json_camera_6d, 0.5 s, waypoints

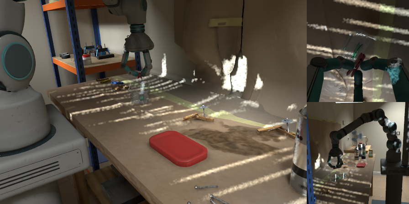R -51 -110 1110, 7 94 33, 100 -7 -1, 16, tips 0 -20 161, 14 9 160, -14 10 160. Camera 358, -7 -94 -33
{"arm": {"position": [-0.051, -0.110, 1.110], "rotation": [-0.015, -0.327, 0.945, 0.998, -0.068, -0.008], "gripper": 0.016, "thumb": [0.000, -0.020, 0.161], "index": [0.014, 0.009, 0.160], "middle": [-0.014, 0.010, 0.160]}}

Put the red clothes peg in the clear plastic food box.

{"arm": {"position": [-0.048, -0.080, 1.120], "rotation": [-0.020, -0.327, 0.945, 0.998, -0.069, -0.003], "gripper": 0.000, "thumb": [0.000, -0.014, 0.157], "index": [0.014, 0.005, 0.159], "middle": [-0.015, 0.004, 0.158]}}
